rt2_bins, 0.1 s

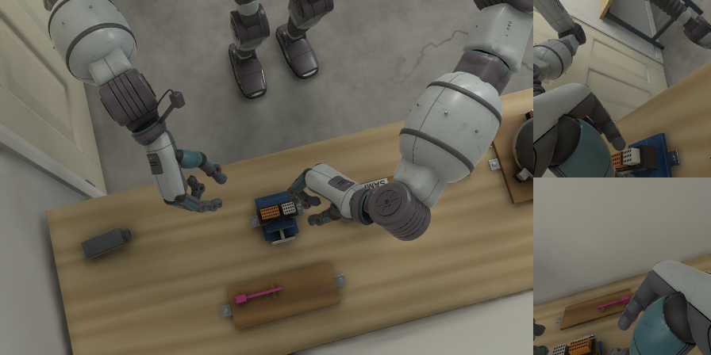R 558 -360 149, 38 60 -71, 84 -54 0, 14, tips 22 34 153, 23 82 155, 8 54 93. L 652 -206 115, 12 -47 -87, 95 30 -3, 19, tips 21 -30 153, 23 -86 155, 9 -54 92. Base. Camera 794 -353 1368, -18 8 -98, 38 93 0

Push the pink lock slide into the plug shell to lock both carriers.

0 128 128 128 128 128 128 224 128 128 128 128 128 128 128 128 128 133 133 128 139 133 151 213 128 128 128 128 128 128 128 128 128 128 128 128
